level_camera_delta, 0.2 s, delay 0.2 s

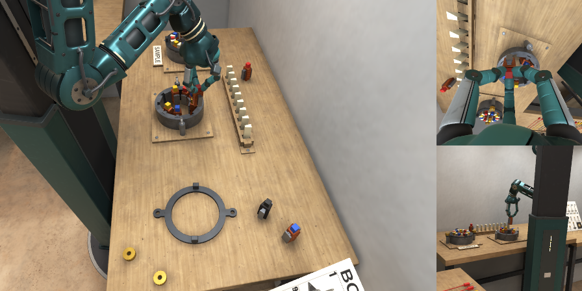R -33 500 606, -5 100 3, -100 -5 6, 8, tips 0 -14 151, 12 7 150, -8 5 150. Base. Camera 665, 4 78 62, 100 -5 0

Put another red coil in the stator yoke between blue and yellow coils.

R470503509501474500503t501524485i476480480m519488486 B500500500
